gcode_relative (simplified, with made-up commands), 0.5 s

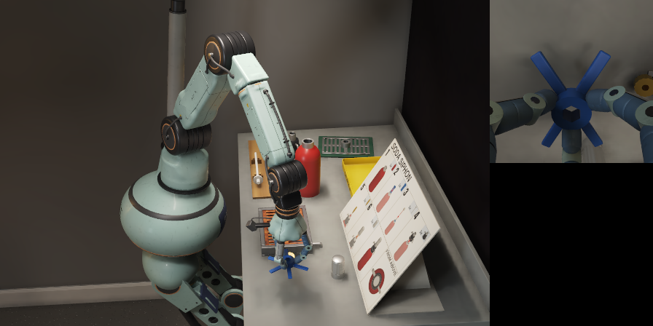R 247 -389 98, 0 1 -100, 49 87 1, 28, tips 0 -22 146, 19 11 146, -19 11 146. Base. Camera 169 -1586 1124, -1 85 -52, 100 -1 -5

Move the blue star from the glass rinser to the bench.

G91 G1 X-1.1 Y-27.9 Z-70.8 A0.0 B0.0 C0.0 S13.7
